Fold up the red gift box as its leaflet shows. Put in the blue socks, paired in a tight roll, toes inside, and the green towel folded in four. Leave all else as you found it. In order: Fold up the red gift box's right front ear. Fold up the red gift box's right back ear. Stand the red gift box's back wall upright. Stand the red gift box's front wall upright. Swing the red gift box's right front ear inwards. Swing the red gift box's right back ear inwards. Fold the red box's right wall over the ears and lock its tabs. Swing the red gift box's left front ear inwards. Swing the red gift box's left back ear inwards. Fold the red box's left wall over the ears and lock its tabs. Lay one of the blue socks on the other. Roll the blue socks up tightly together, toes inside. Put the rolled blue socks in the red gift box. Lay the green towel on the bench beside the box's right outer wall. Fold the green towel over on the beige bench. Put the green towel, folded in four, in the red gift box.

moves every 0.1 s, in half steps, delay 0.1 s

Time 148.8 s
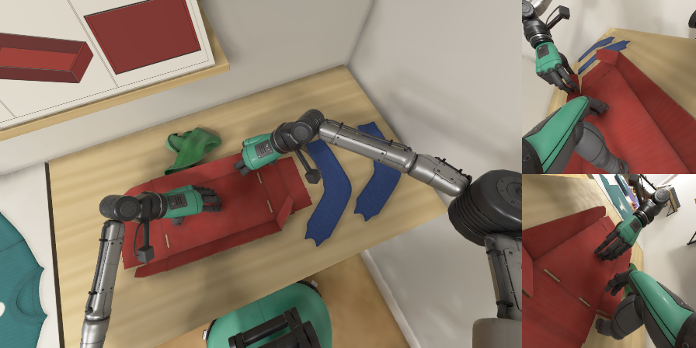C567 R494653319492597524406500467052t515513624i524580626m506580625r490541565l478540558e588591274 L454665288502600503408503462096t516511622i521394624m504393625r487393622l472396602e424630199

R501484508493504499500
R499480510489508498500l501499501
R495474514484512497500e486482509
R491474519481514494500 Lm498507502
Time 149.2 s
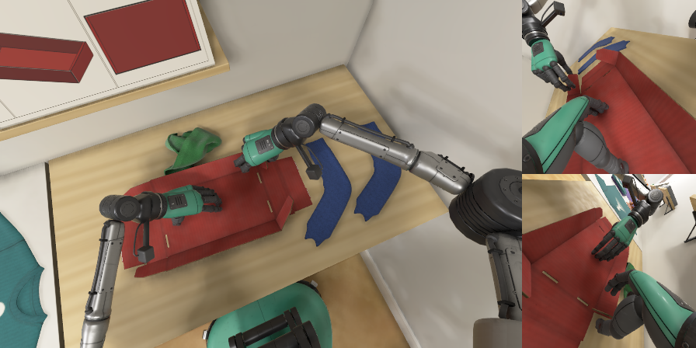C567 R495649320493597521405500469052t515513624i524580626m506580625r490540566l478539559e588590274 L454665288502600503408503462096t516511622i521394624m504393625r487393622l472396602e424630199

R487472524480516496500
R489478525480516496500
R489484525481516494500
R489490525483518495500
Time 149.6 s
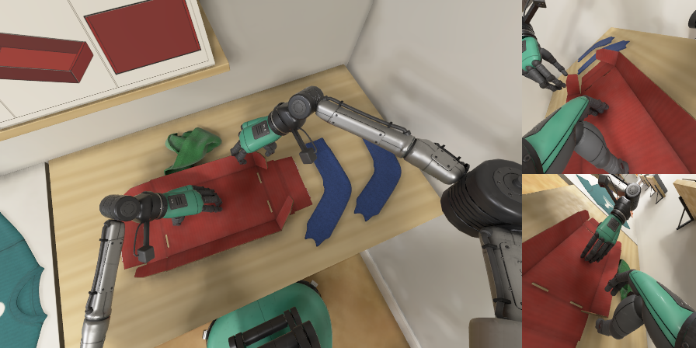C567 R493644323497600509402499479052t515513624i524580626m506580625r490540566l479539560e582587277 L454665288502600503408503462096t515511622i521394624m504394625r487393622l472396602e424630199

R489496522489522498500 Lm499506503
R490500518496526499500
R485502514498528499500
R482504511500528500500
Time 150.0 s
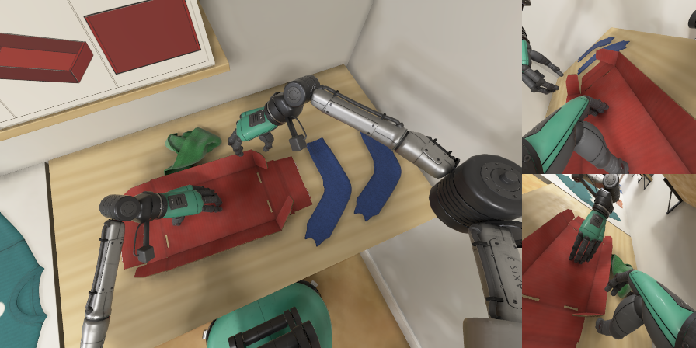C567 R491642327500600500400500494052t515513624i524580626m506580625r490540566l479539560e578587278 L454665288502600503408503462096t516511622i521394624m504394625r487393622l472396602e424630199

R478504510500528500500
R476504509501528498500
R473504506501530498500e495484503
R472506505500530500500e495484503
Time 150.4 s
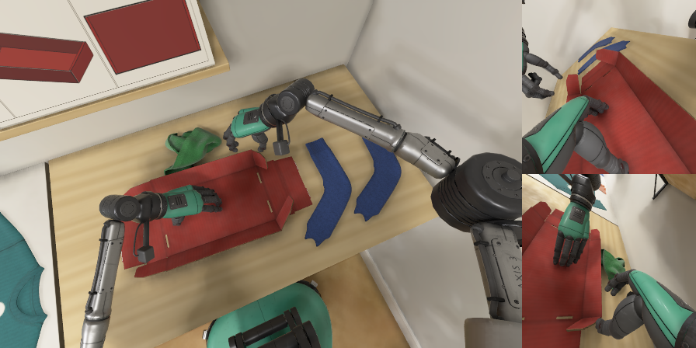C567 R488642328500600500401500514052t515513624i524580626m506580625r490540566l479539560e578585278 L454665288502600503408503462096t516511622i521394624m504394625r487393622l472396602e424630199

R475504505502524501500
R482506503500518500500
R490502505500510500500
R496504505
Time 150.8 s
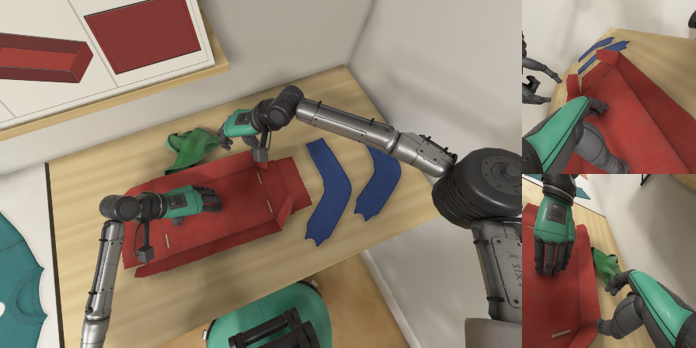C567 R483642328500600500405500531052t515513624i524580626m506580625r490540566l479539560e577583279 L454665288502600503408503462096t516511622i521394624m504394625r487393622l472396602e424630199

hold
R499504504500500500500
hold
hold
hold
hold
hold
hold
hold
Lm498506502
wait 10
Lm499506503
hold
hold
Lt501497500
hold
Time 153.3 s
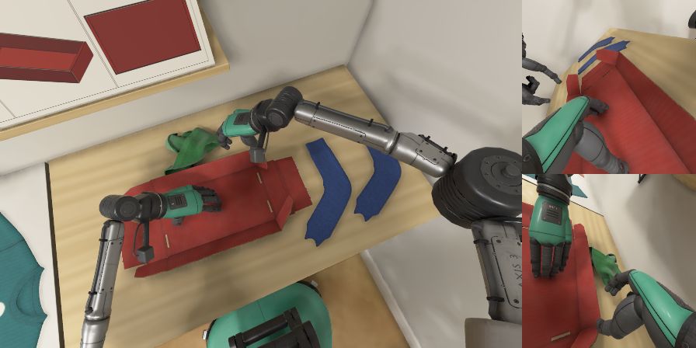C567 R483642328500600500405500533052t515513624i524580626m506580625r490540566l479539560e577583279 L454665288502600503408503462096t516511622i521394624m504393625r487393622l472396602e424630199

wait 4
Lm498507502
hold
hold
R498508506500506500500
R498512506500512500500
R499518507502516501500
R501522511502520501500
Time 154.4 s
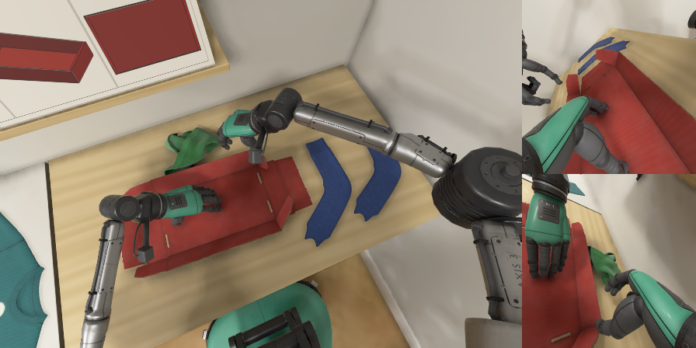C567 R483643328500600500407499536052t515513624i524580626m506580625r490540566l479539560e577583279 L454665288502600503408503462096t516511622i521394624m504393625r487393622l472396602e424630199

R502526513500522503500
R501524511500524503500 Lm499507502
R502524510502524501500 Lt501497501
R504524511502520501500
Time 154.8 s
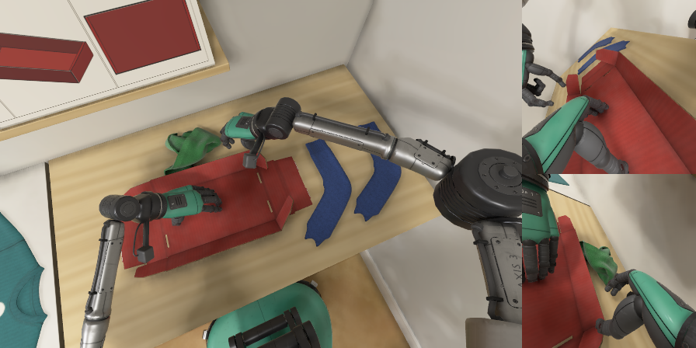C567 R483647329498600501413498550052t515513624i524580626m506580625r490540566l479539560e577584279 L454665288502600503408503462096t516511622i521394624m504393625r487393622l472396602e424630199

R505526512503512503500
R509526514e504504498
R511528515502498504500e504504498
R514526515502494504500e505508497
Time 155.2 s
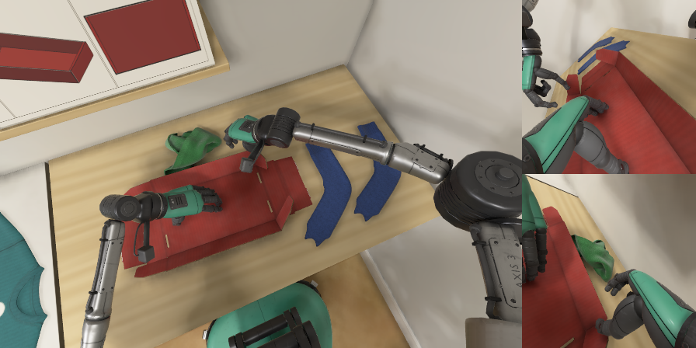C567 R484652331497600503419496558052t515513624i524580626m506580625r490540566l479539560e578585278 L454665288502600503408503462096t516511622i521394624m504394625r487393622l472396602e424630199

R517528514500494503500
R519526514502494501500 Lm499507503
R521526513502492501500
R521524510502492501500
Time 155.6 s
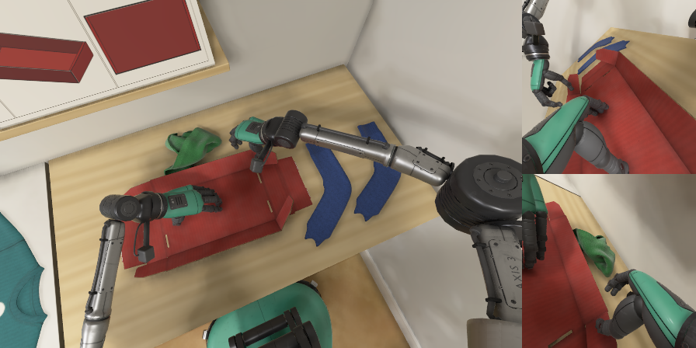C567 R487656333494600504417493555052t515514624i524580626m506580625r490540566l479539560e579587277 L454665288502600503408503462096t516511622i521394624m504394625r487393622l472396602e424629199

R515518508500494503500
R510514506500496503500t500499500
R506510505
R502506504500498500500
